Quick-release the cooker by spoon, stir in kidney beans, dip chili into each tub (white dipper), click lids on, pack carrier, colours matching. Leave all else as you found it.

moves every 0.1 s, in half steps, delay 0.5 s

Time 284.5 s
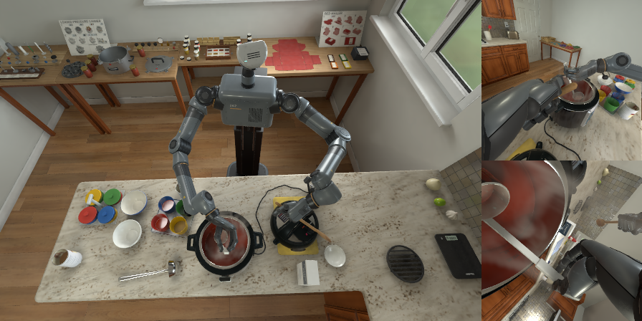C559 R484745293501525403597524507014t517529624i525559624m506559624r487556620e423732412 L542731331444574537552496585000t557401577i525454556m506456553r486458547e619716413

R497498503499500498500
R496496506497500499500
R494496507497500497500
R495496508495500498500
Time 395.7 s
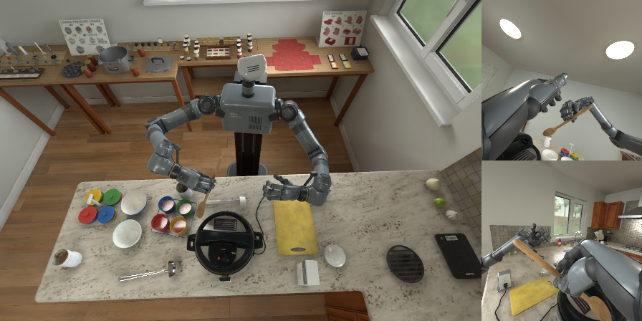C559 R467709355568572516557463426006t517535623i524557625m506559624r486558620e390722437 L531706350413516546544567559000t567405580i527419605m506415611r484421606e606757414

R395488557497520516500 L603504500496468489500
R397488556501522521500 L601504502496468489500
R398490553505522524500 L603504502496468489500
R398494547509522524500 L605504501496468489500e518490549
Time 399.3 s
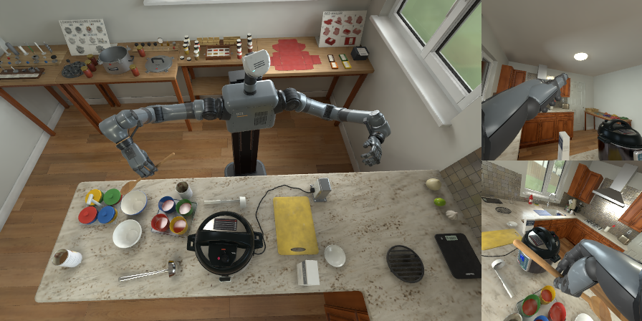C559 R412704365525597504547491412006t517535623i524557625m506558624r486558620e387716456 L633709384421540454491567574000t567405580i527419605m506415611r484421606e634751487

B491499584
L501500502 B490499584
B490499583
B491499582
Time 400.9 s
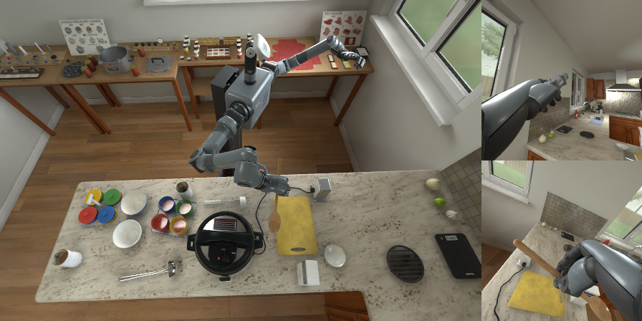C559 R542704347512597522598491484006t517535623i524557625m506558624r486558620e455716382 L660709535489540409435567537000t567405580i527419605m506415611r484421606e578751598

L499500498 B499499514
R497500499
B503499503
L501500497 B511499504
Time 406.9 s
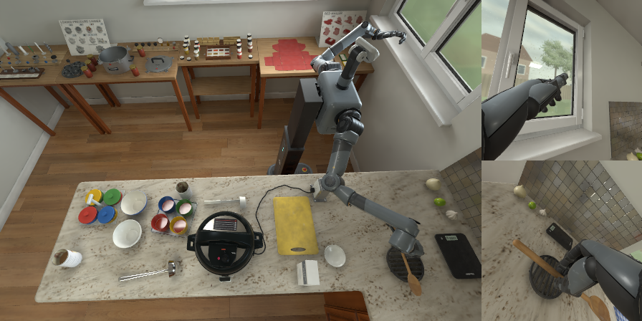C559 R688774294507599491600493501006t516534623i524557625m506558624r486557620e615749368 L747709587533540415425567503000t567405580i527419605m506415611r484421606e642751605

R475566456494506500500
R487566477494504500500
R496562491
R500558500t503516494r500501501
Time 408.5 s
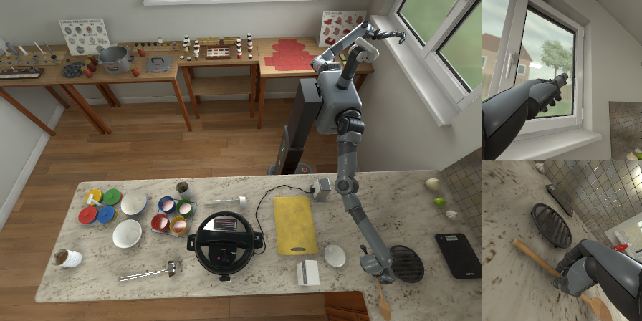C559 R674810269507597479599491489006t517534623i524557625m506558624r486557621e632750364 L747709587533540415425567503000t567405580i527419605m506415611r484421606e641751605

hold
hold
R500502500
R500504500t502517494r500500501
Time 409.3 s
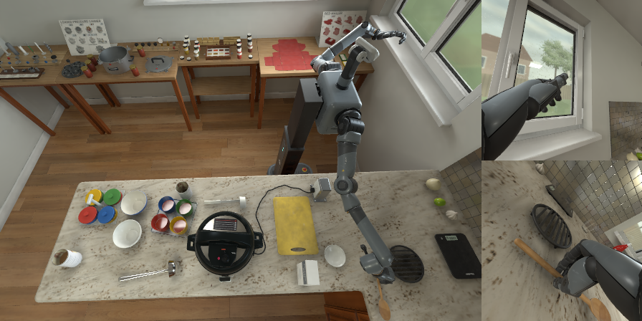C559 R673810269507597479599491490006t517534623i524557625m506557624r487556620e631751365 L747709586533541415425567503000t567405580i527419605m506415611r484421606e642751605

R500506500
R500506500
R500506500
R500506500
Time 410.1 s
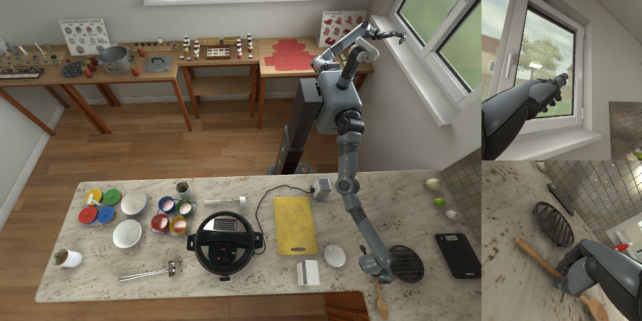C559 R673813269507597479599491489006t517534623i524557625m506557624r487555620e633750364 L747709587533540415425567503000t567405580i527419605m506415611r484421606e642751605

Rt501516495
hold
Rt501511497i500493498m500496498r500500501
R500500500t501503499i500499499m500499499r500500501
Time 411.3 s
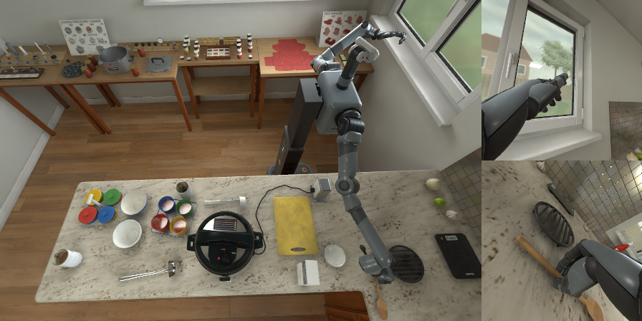C559 R674813269507597479599491489010t517533624i525559625m506559624r487556620e633750364 L747709587533540415425567503000t567405580i527419605m506415611r484421606e641751605

Rt500493500i500501500m500502500
hold
R500494500r500501500
R500474500t501499501
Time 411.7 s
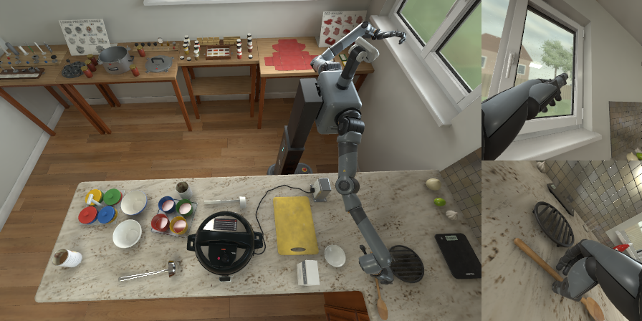C559 R674813269507597479599491489027t517525623i525569625m506568625r486566621e633750364 L747709587533540415425567503000t567405580i527419605m506415611r484421606e641751605

R498450501t500502501r500502500
R498434511t500501500i500501500m500501500
R498426524t500504500i500502500m500503500r500502500
R498420533
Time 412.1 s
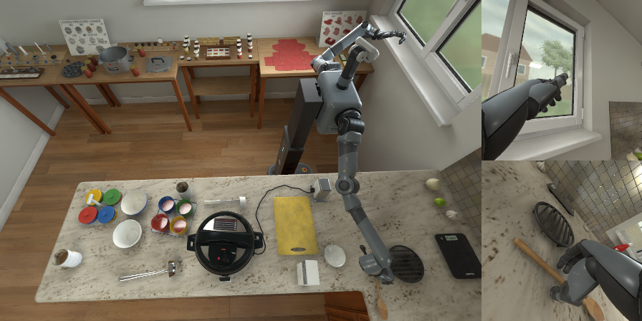C559 R674813270507597479599491489037t517517623i526571625m506571625r485570621e633750364 L747709587533540415425567503000t567405580i527419605m506415611r484421606e641751605

R498428533r500501500
R499458520
hold
R501502497500500500500
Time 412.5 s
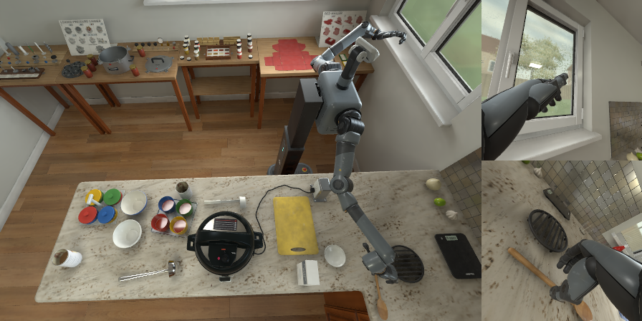C559 R673802271507598479599491490037t517517624i526571625m506571625r485572621e626751366 L747709586533541415425567503000t567405580i527419605m506415611r484421606e642751605

hold
hold
R527476531502500499500t500499500i500502500m500501500r500501500
R551452562504498500500t500498500m500502500r500502500
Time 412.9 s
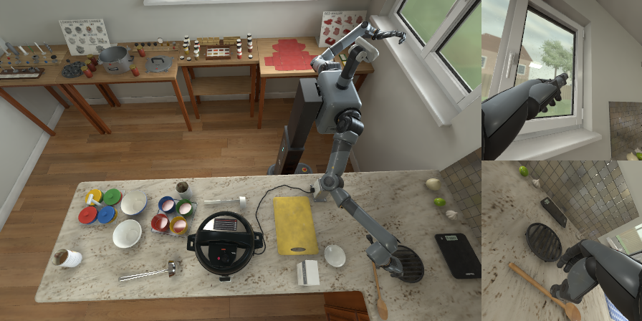C559 R673790277507598479599491490036t517520624i526573625m506574625r485573621e616753370 L747709587533540415425567503000t567405580i527419605m506415611r484421606e642751605

R561444575505496502500i500502500
R563446575505496502500t500498500i500502500r500502500
R563448575505496502500m500501500
R562448573504498500500t500498500m500501500r500502500
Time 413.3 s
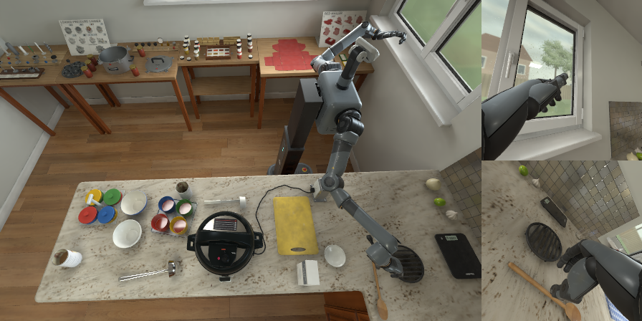C559 R674790277507598479599491490036t517520624i526573625m506574625r485573621e616753370 L747709586533541415425567503000t567405580i527419605m506415611r484421606e642751605

R561446571506498500500r500501500e498490494
R562446573507496502500i500501500m500501500
R563446575507496502500
R564448574506496500500
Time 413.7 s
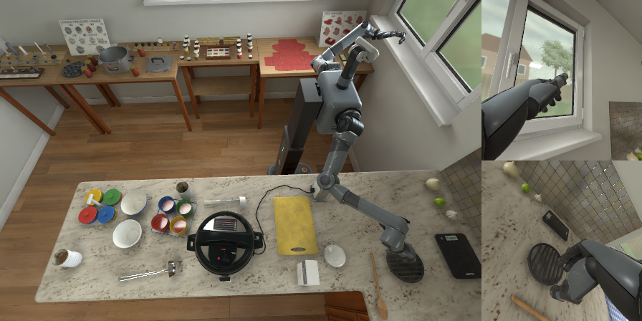C559 R687779294505598482599493492041t517518624i526575625m506576625r485576621e612755373 L747709587533540415425567503000t567405580i527419605m506415611r484421606e641751605

R564446572504496500500
R562446573505496502500
R562446573507496502500
R562446573506496500500
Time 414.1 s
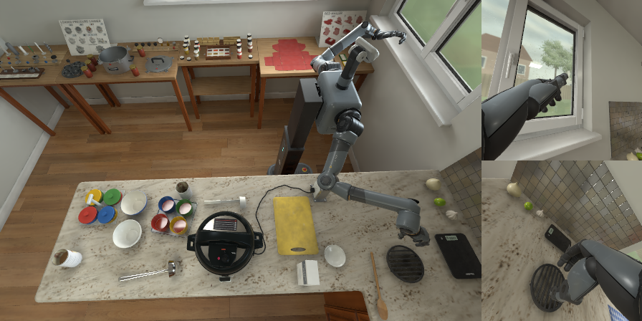C559 R699767310504599486600495494043t517517624i526576625m506577625r485577621e612753372 L747709587533541415425567503000t567405580i527419605m506415611r484421606e641751605

R563448575506496500500
R563446575506496500500
R563446575507496502500
R563446575e544452475
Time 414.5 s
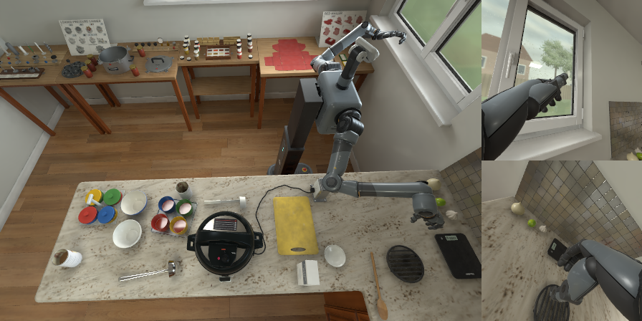C559 R713756327503599490600497496043t517517624i526577625m506577625r485577621e616751368 L747709587533541415425567503000t567405580i527419605m506415611r484421606e641751605

R563446575504496500500
R561446575506496500500
R563446575507496502500
R559450570507496502500
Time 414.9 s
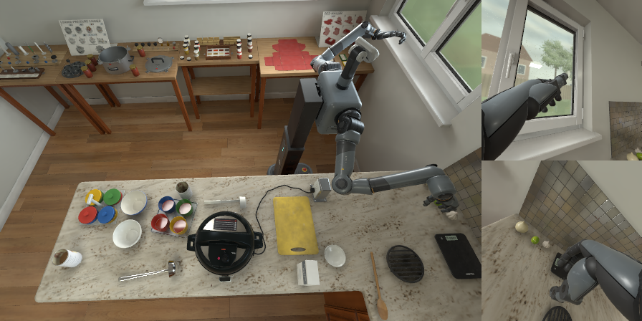C559 R726745343502600494600498499043t517517624i526577625m506577625r485577621e625745363 L747709587533540415425567503000t567405580i527419605m506415611r484421606e641751605

R536468544
hold
hold
hold
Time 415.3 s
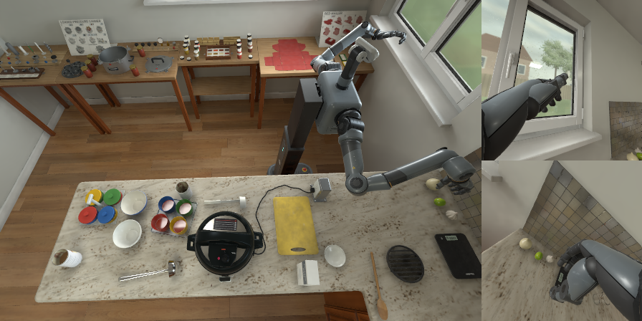C559 R739734359500600498600500501043t517517624i526577625m506577625r485577621e636734358 L747709587533540415425567503000t567405580i527419605m506415611r484421606e641751605

hold
hold
R503502501
hold
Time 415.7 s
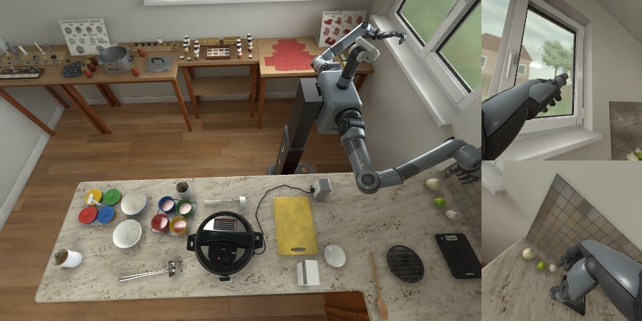C559 R745728367499600500600501502043t517517624i526577625m506577625r485577621e643725357 L747709587533540415425566503000t567405580i527419605m506415611r484421606e641751605

R500500500
hold
hold
hold
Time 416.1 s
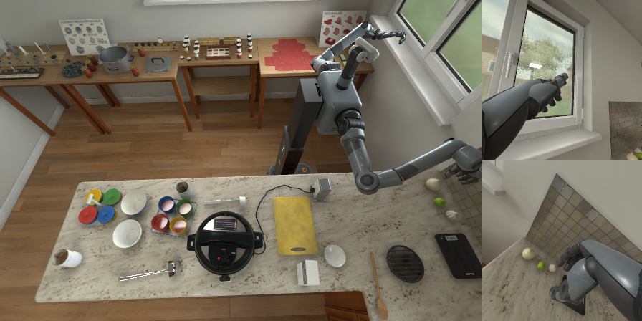C559 R745728367499600500600501502043t517517624i526577625m506577625r485577621e643725357 L747709586533541415425567503000t567405580i527419605m506415611r484421606e642751605

B496500500
B488500500
B478500499
B470500499
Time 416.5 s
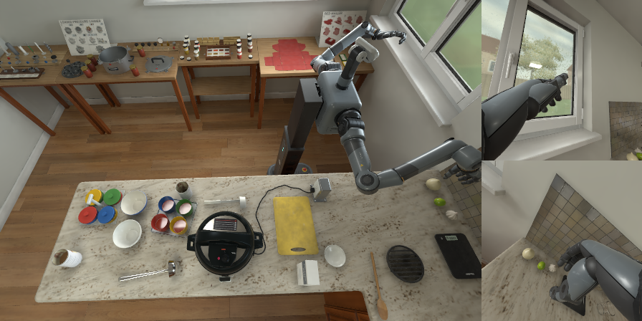C559 R745729367499600500600501502043t517517624i526577625m506577625r485577621e643725357 L747709586533540415425567503000t567405580i527419605m506415611r484421606e642751605

B462500499
B455500499
B448500499
B443500499
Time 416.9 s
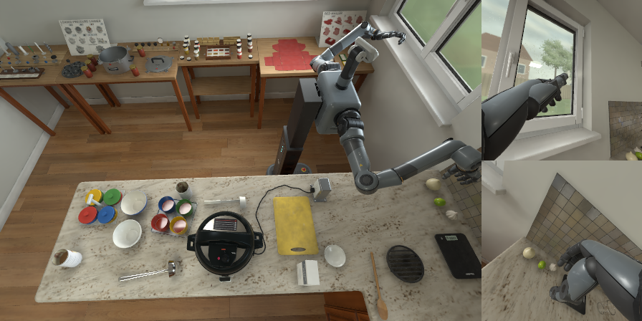C559 R743729367499600500600501502043t517517624i526577625m506577625r485577621e641725357 L745710586533541415425566503000t567405580i527419605m506415611r484421606e640751605

B438500498
B434500498
B431500497
B430500497
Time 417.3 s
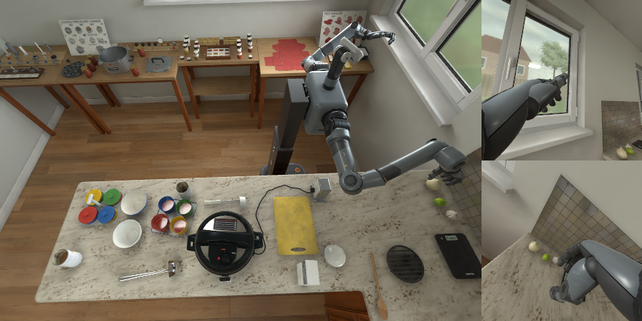C559 R724729366499600500600501502043t517517624i526577625m506577625r485577621e624725356 L727709586533541415425566503000t567405580i527419605m506415611r484421606e624751605

B429500497
B430500498
B432500498
B434500498
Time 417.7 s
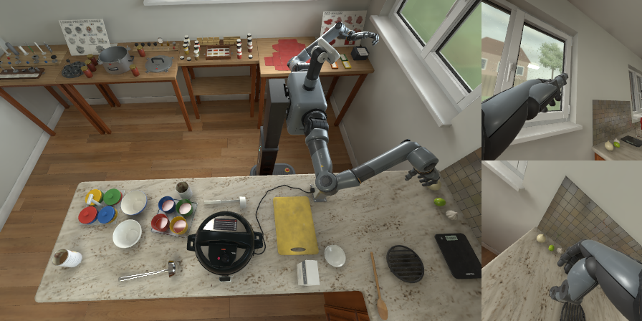C559 R696729365499600500600501501043t517517624i526577625m506577625r485577621e598725356 L701709585532541414425566503000t567405580i527419605m506415611r484421606e599751604

B438500498
B444500498
B450500498
B456500498
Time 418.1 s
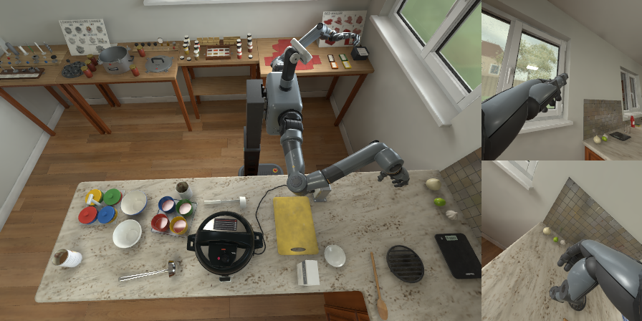C559 R665729364500600500600500500043t517517624i526577625m506577625r485577621e566725356 L670709584532540414426567504000t567405580i527419605m506415611r484421606e569751604

B464500498
B472500499
B480500499
B489500500
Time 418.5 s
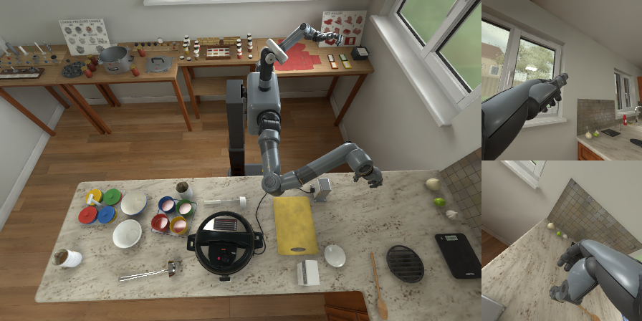C559 R637728364500600500600500500043t517517624i526577625m506577625r485577621e539725356 L644709583531540414426567504000t567405580i527419605m506415611r484421606e543751604

B496500499
B495500493
B488500484
B480501472
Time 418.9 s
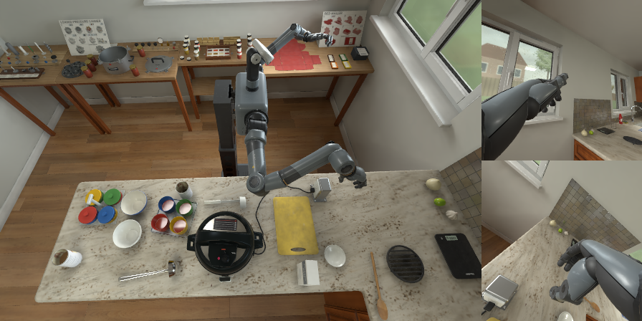C559 R622728363500600500600500499043t517517624i526577625m506577625r485577621e522725356 L630709583531540414426567505000t567405580i527419605m506415611r484421606e527751604

R484494497 L486494497 B473501463
R483496496 L487492494 B466502455
B460502449
L500500500 B456503442
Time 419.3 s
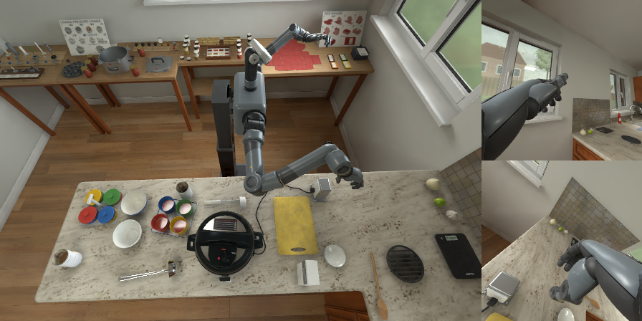C559 R620729362499600500600501498043t517517624i526577625m506577625r485577621e518725356 L630709581530541414425566505000t567405580i527419605m506415611r484421606e524751604

B451503436
R496498501 B447504431
B443504427
L494496500 B441504423
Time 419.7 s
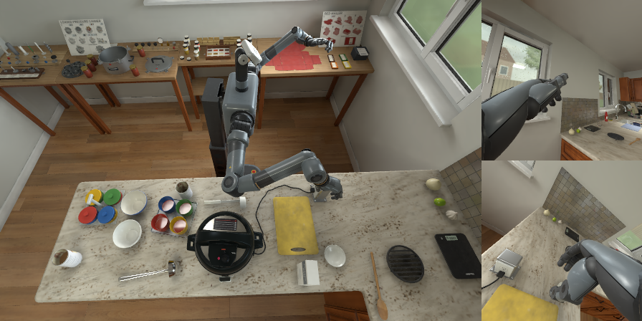C559 R590729349499600500599501487043t517517624i526577625m506577625r485577621e493725355 L627709566519540411427567514000t567405580i527419605m506415611r484421606e526751602

B439505421
B438505419
B438505420
B439505422
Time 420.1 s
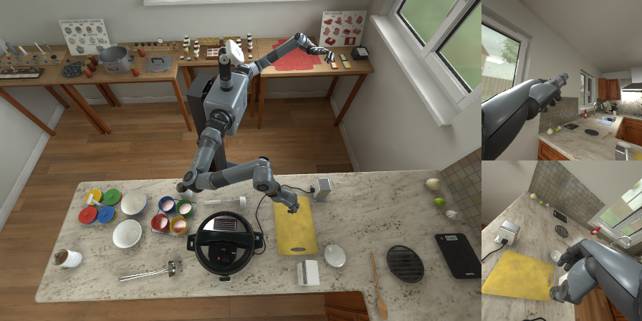C559 R541729336499600501594501467043t517517624i526577625m506577625r485577621e448725362 L620709541501541409431566529000t567405580i527419605m506415611r484421606e527751597

B441505423
R501498502 B443505426
L503502501 B446504431
B449504436
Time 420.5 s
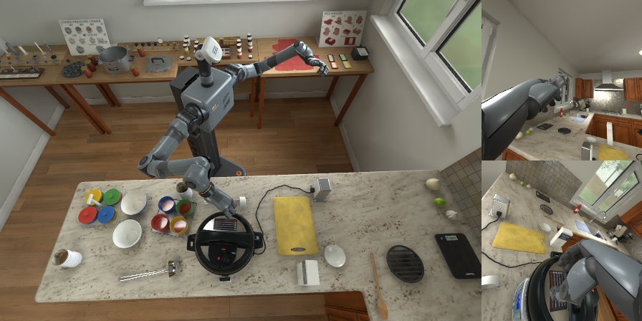C559 R477729335500600501584501445043t517517624i526577625m506577625r485577621e394726382 L604709514479541411440566545000t567405580i527419605m506415611r484421606e528751591

B454503441
L505502502 B459503448
R506500498 B465502456
B472502464
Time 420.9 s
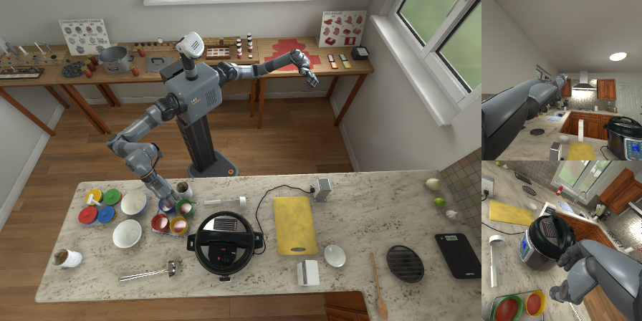C559 R417729348500600501569500427043t517517624i526577625m506577625r485577621e347726413 L582709493459541418452567557000t567405580i527419605m506415611r484421606e527751585

B479502474
R507502495 L506504498 B485501483
R509502496 L506502500 B492501492
R506500498 L504502500 B501501495
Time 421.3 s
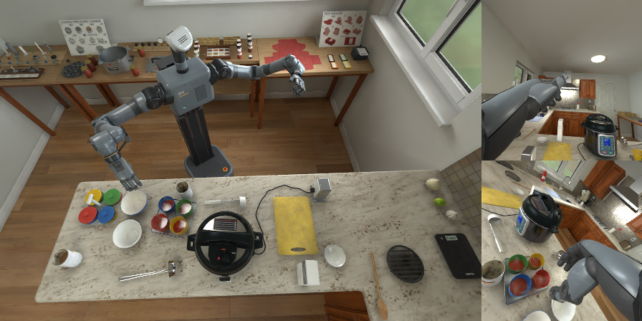C559 R375729368500600500555500416043t517517624i526577625m506577625r485577621e317726445 L564709481445541427463567565000t567405580i527419605m506415611r484421606e525751581

B511501486
B521500469
R501504491 L502502489 B532499449
L499502485 B541498434
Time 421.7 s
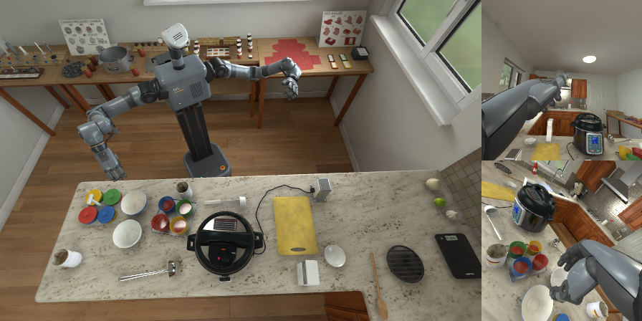C559 R359729378500600500548500412043t517517624i526577625m506577625r485577621e304725463 L555709478440541431468567567000t567405580i527419605m506415611r484421606e523751579

R495506491 B549497426
L496500491 B554496420
B557495417
B557495418
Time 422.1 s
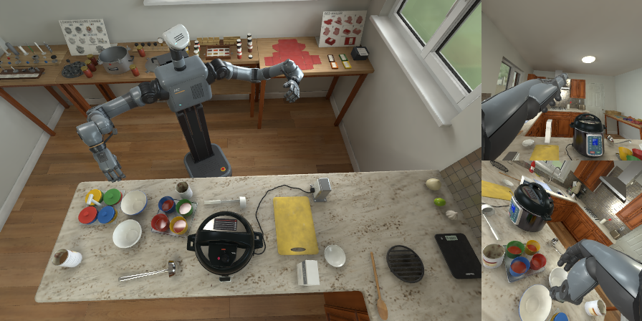C559 R357728376500600500545500411043t517517624i526577625m506577625r485577621e304725462 L556709469438540433470567568000t567405580i527419605m506415611r484421606e526751574

B555495422
L496498501 B551495429
B545495438
B536496452
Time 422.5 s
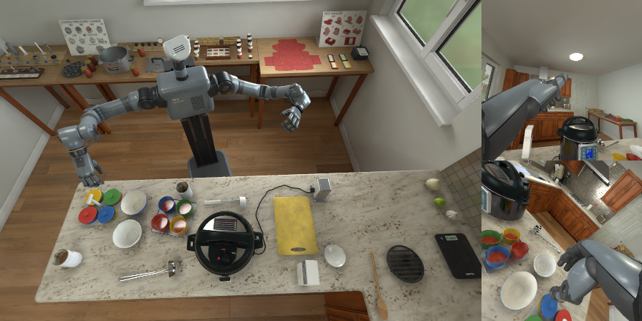C559 R333729369500600501526501403043t517517624i526577625m506577625r485577621e299725465 L547709419425540447484567573000t567405580i527419605m506415611r484421606e538751533

L501498508 B526497468
R503496507 B516498484
R507494506 L509496514
hold
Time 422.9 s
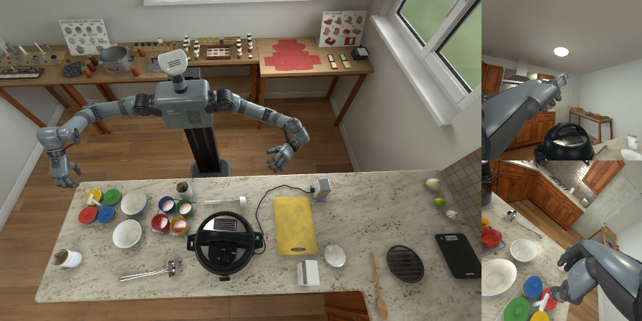C559 R306729368500600501504501400043t517517624i526577625m506577625r485577621e295725469 L526709369415541465501566575000t567405580i527419605m506415611r484421606e543751482

hold
L499500503
hold
hold
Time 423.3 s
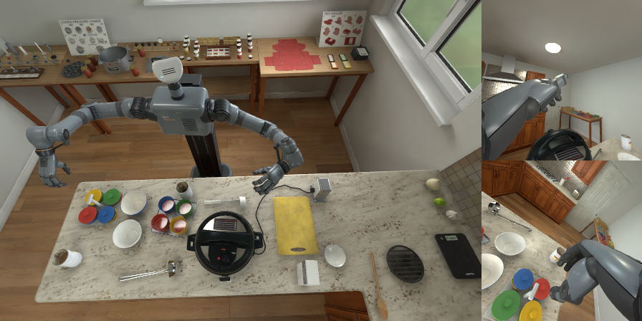C559 R295729368501600501495501400043t517517624i526577625m506577625r485577621e293725472 L514709350413541473508566574000t567405580i527419605m506415611r484421606e540751456

hold
hold
hold
hold
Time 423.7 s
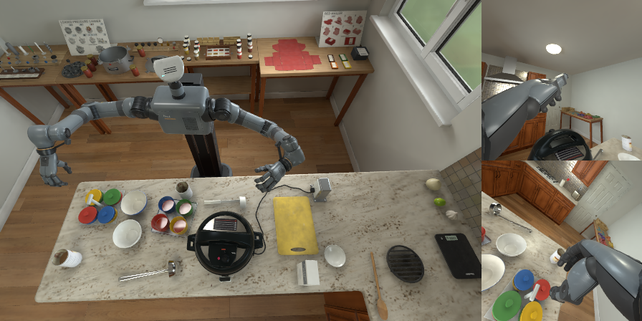C559 R296728369500600500496500400043t517517624i526577625m506577625r485577621e293725471 L516709353413540472507567574000t567405580i527419605m506415611r484421606e541751457

R498532477488510496500 B500500500
R496564456475518490500
R499580453472522489500
R503580458476524492500
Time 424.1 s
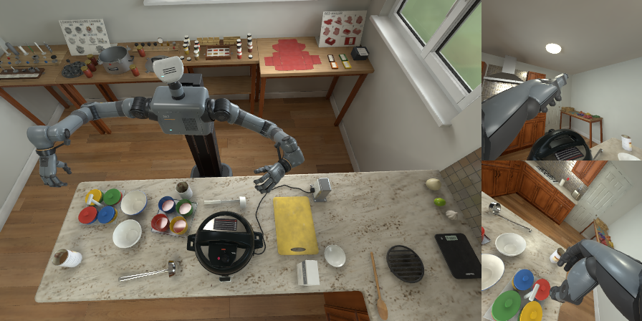C559 R296729369500600501496501400043t517517624i526577625m506577625r485577621e293725471 L515709352413540472507567574000t567405580i527419605m506415611r484421606e540751456

R512578463483528496500
R520578469490532497500
R531578475496534500500
R535580480501536502500
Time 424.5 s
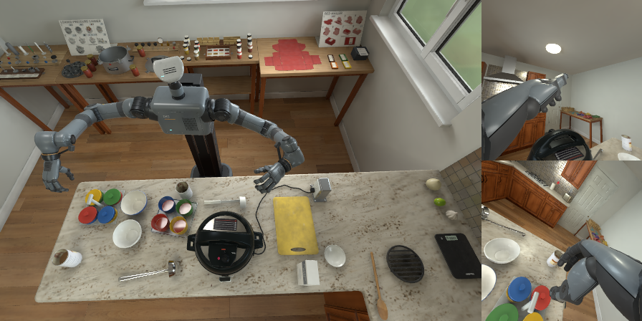C559 R296737362504599489487490401043t517517624i526577625m506577625r485577621e293730472 L515709352413540472507567574000t567405580i527419605m506415611r484421606e540751456

R534580483505536502500e503514469
R529582485507534502500e505516462
R521590488513530499500
R512598491518524495500
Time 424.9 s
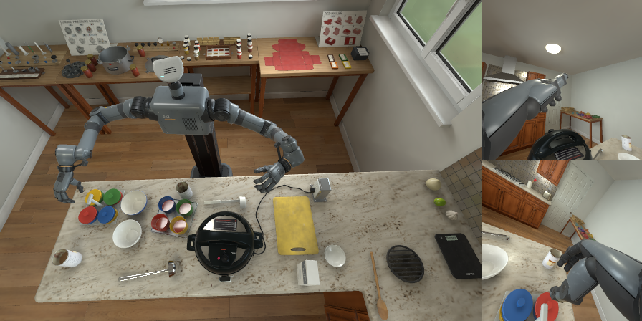C559 R299754355504598478465481408043t517517624i526577625m506577625r485577621e296739474 L515709352413541472507567574000t567405580i527419605m506415611r484421606e540751456

R502604495523520493500
R497602497525514493500
R496564500516508496500
R498522501
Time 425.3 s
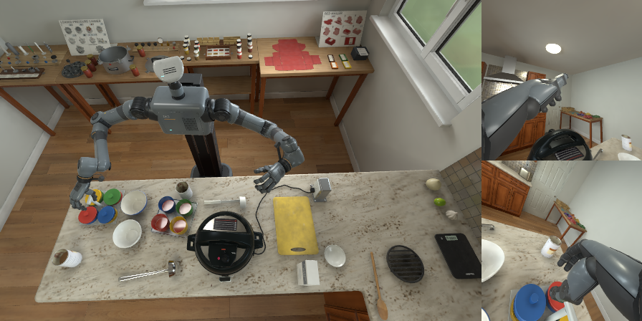C559 R305772352497598483443484420043t517517624i526577625m506577625r485577621e297743468 L515709352413541472507567574000t567405580i527419605m506415611r484421606e540751456

hold
hold
hold
hold
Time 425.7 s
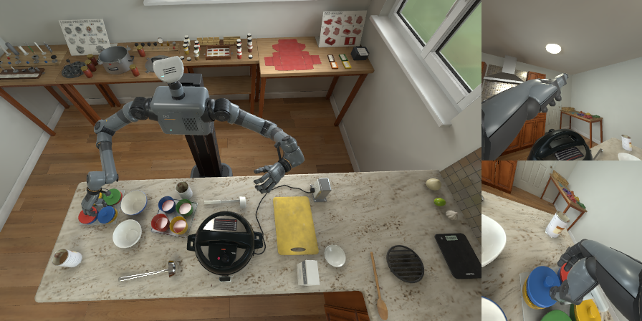C559 R305793351500600499432499427043t517517624i526577625m506577625r485577621e300750459 L515709352413541472507567574000t567405580i527419605m506415611r484421606e541751456

R495528493
R492556490502500499500t500501500i500499500m500499500r500499500
R495560491
R499544496e506510500
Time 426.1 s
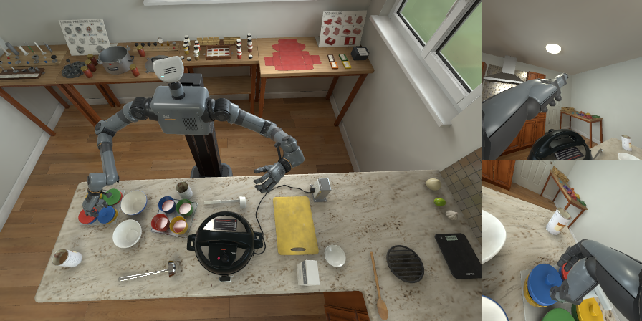C559 R305794351500600500431499427043t517517624i526577625m506577625r485577621e301751458 L515709352413540472507567574000t567405580i527419605m506415611r484421606e540751456

R500524500
hold
hold
Rt500503500i500496500m500497500r500497500
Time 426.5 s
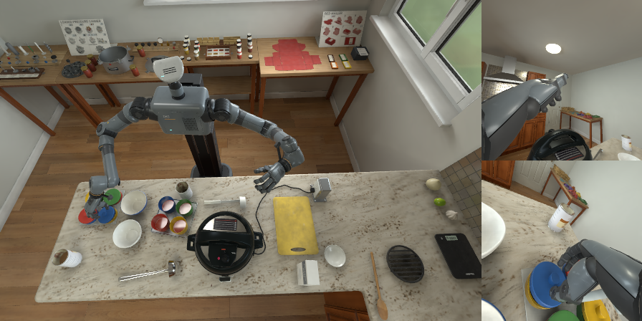C559 R304801350500600501431501427043t517517624i526576625m506577625r485576621e302753458 L515709352413540472507567574000t567405580i527419605m506415611r484421606e540751456

R500500500t500505500i499494500m500495500r500495500
Ri499494500m500495500
Rt500504500i499493500m500495500r500495500
Rt500504500i499493500m500495500r500495500
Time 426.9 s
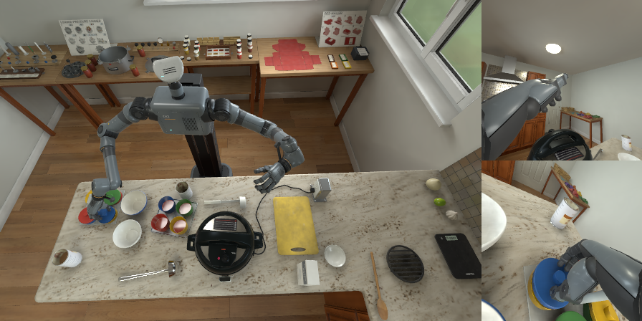C559 R304806350500600500431500427042t517518624i526576625m506576625r485576621e303755457 L515709352413540472507567574000t567405580i527419605m506415611r484421606e540751456

Rt500504500i499493500m500495500r500495500
Rt500504500i499493500m500495500r500495500
Rt500504500i499493499m500495500r500495500
Rt500499500i500498499m500495500r500495500
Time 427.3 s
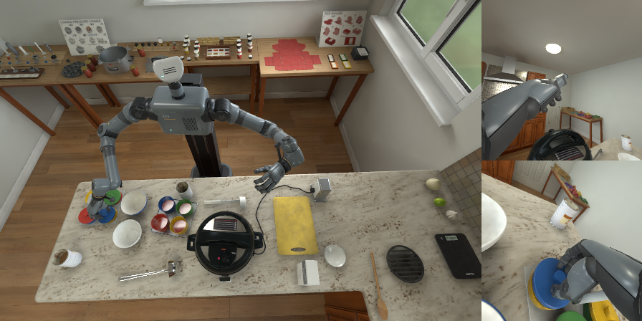C559 R304806350500600500431500427032t517522624i526570625m506571625r485571621e303755457 L515709352413540472507567574000t567405580i527419605m506415611r484421606e540751456

Rm500495500r500495500
Rm500495500r500495500
Rt500503500m500499500r500495500
Rt500511498i500495499m500499499r500496500
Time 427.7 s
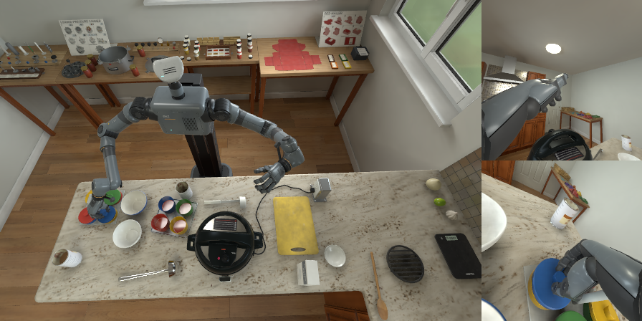C559 R304806350500600500431500427022t517525624i525562626m506565625r486565621e303755457 L515709352413540472507567574000t567405580i527419605m506415611r484421606e540751456

Rt501518496i499491498m500497498
Rt502522494i499488496m500494497
Rt502517495i499490496
Rt502513497i499492497m500495498
